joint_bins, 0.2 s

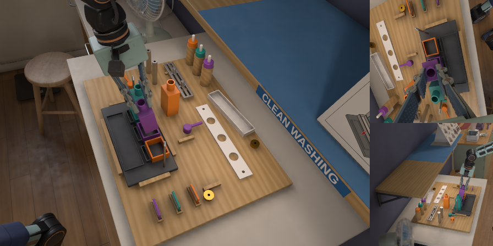R joints -41 15 -44 103 1 57 107, 512 -26 185, 16 -17 -97, -93 32 -21, 23. Torso joints 307. Base. Camera 250 -398 671, 48 41 -78, 72 -69 8

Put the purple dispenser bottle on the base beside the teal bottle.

128 128 128 128 128 128 131 28 128 128 128 128
